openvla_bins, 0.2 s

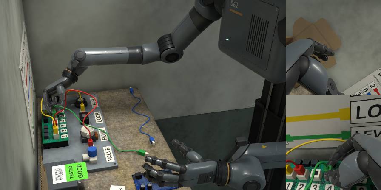R -330 60 1329, 9 97 -24, -100 9 -4, 0, tips 20 34 123, 24 58 124, 6 44 66, -13 40 59. L 52 149 906, -78 -39 50, 62 -33 71, 96, tips 17 13 122, 29 -106 123, 6 -107 125, -18 -107 121. Base. Camera 788, 2 -87 -49

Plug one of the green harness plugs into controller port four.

129 132 130 128 128 128 0 128 128 128 128 128 128 128 128 128 128 128 128 128 128 128 128 128 128 255 128 128 128 128 128 128 128 128 128 128 128 128 128 128 128
